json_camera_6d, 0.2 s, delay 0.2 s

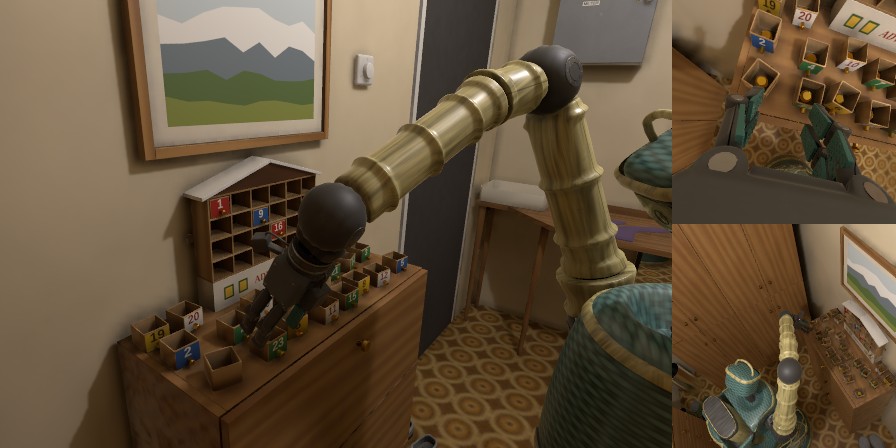R -101 154 645, -42 71 57, 62 -24 75, 61. Camera 468, 3 -95 -32
{"arm": {"position": [-0.101, 0.154, 0.645], "rotation": [-0.666, -0.666, 0.337, 0.618, -0.239, 0.749], "gripper": 0.061}}

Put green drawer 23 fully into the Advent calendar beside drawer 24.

{"arm": {"position": [-0.076, 0.174, 0.686], "rotation": [-0.671, -0.660, 0.336, 0.610, -0.235, 0.757], "gripper": 0.061}}
